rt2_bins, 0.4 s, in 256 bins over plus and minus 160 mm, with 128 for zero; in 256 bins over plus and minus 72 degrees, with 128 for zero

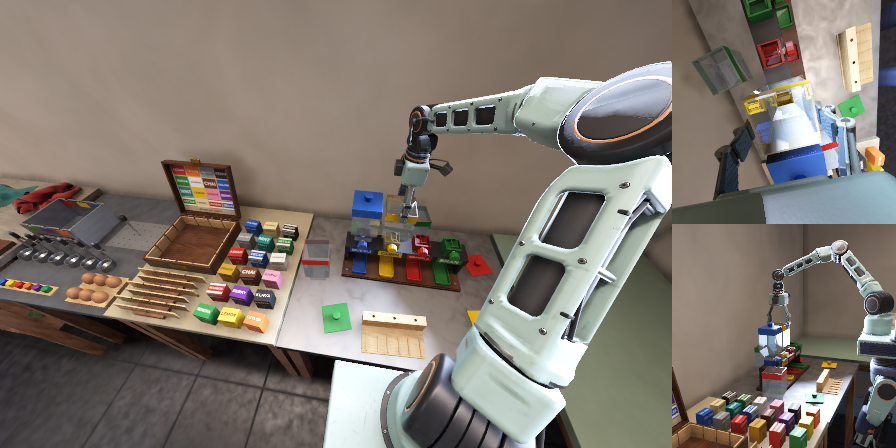R 561 16 329, 0 1 -100, -100 0 0, 93. Base. Camera -1 147 831, 67 10 -74, 15 -99 0

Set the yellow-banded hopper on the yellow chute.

0 128 128 128 128 128 128 60 128 128 128
